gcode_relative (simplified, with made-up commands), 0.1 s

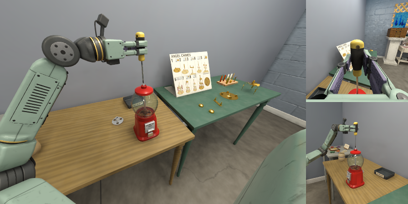R 636 -256 482, 16 -99 -2, -99 -16 0, 30. Base. Camera 230 -49 522, 70 -46 -55, -55 -83 0

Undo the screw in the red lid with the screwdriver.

G91 G1 X0.5 Y0.0 Z-0.1 A0.0 B0.1 C-4.4 S18.5
